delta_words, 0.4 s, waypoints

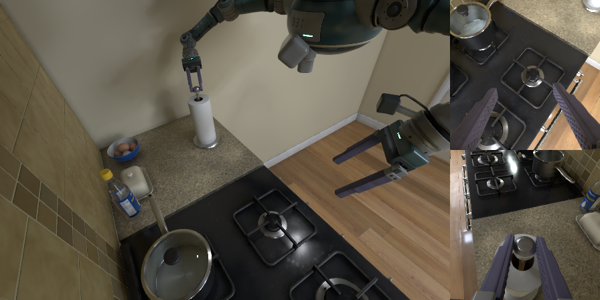R -165 394 845, 12 62 -77, -99 0 -15, 30. L 208 359 293, -55 81 20, 30 -3 95, 80. Camera 685, -7 67 74, 99 10 0

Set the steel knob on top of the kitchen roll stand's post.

R right 1 down 5 close 30 L right 0
